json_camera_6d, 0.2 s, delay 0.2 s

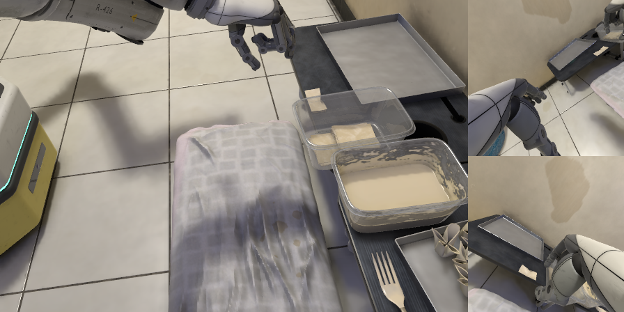R 64 -173 690, 35 63 69, 94 -23 -27, 26, tips 14 21 134, 16 81 135, 7 47 81, -11 43 71. L -142 -436 872, 8 67 74, -99 13 -2, 104, tips 9 10 133, 25 -112 135, 6 -113 135, -11 -113 131. Camera 750, -8 -67 -74
{"right": {"position": [0.064, -0.173, 0.690], "rotation": [0.009, -0.745, 0.667, 0.935, -0.229, -0.269], "gripper": 0.026, "thumb": [0.014, 0.021, 0.134], "index": [0.016, 0.081, 0.135], "middle": [0.007, 0.047, 0.081], "ring": [-0.011, 0.043, 0.071]}, "left": {"position": [-0.142, -0.436, 0.872], "rotation": [0.110, 0.732, -0.672, -0.991, 0.135, -0.015], "gripper": 0.104, "thumb": [0.009, 0.010, 0.133], "index": [0.025, -0.112, 0.135], "middle": [0.006, -0.113, 0.135], "ring": [-0.011, -0.113, 0.131]}}

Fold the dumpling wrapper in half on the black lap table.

{"done": true}
